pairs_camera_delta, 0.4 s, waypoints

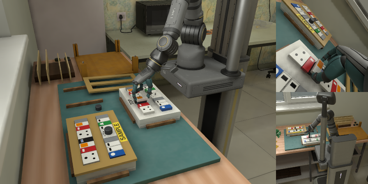R 13 19 899, -1 89 46, -93 16 -33, 25, tips 13 13 104, 12 63 105, 6 38 53. Base. Camera 1321, 0 -89 -46

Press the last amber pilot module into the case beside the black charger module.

position x=+0 y=+7 z=+4 rotation rx=+0.0 ry=+0.0 rz=+0.1 grip=-15 thumb thumb_x=+1 thumb_y=+16 thumb_z=-3 index index_x=+2 index_y=-16 index_z=-3 middle middle_x=+0 middle_y=+0 middle_z=+1 | base forward=+0 left=-1 turn_left=+0.0
